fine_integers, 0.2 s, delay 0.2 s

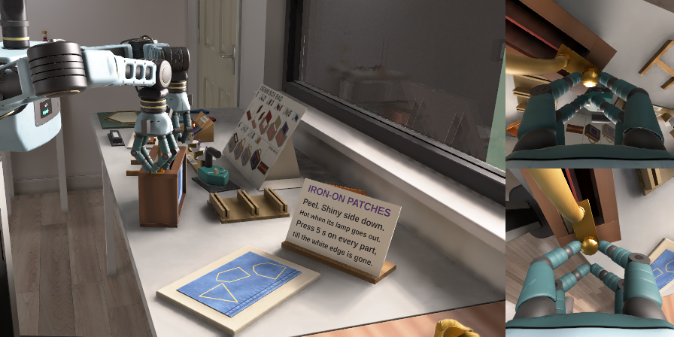R 403 -131 166, 0 0 -100, 96 -29 0, 20, tips 19 -18 131, 19 18 131, -19 7 127, -19 -7 127. L 426 113 166, 0 0 -100, -54 84 0, 21, tips 19 19 131, 19 -19 131, -19 -10 129, -19 10 129. Base. Camera 598 -1445 603, 3 95 -32, 100 -2 3
40326,-13112,16591,25179,18725,9,2034,1873,-1847,13063,1857,1808,13081,-1857,738,12733,-1857,-723,12718,42633,11260,16604,8853,-30115,59,2106,1887,1872,13074,1857,-1854,13118,-1857,-951,12866,-1857,1016,12857,0,0,0

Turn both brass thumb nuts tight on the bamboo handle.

41449,-13093,16602,18598,25304,7,2368,1874,-2059,13046,1857,1982,13055,-1857,1525,12871,-1857,-1480,12848,41194,12069,16630,21220,-23204,-11,2622,1886,2087,13036,1857,-2092,13058,-1857,-1803,12960,-1857,1713,12948,-2,0,0
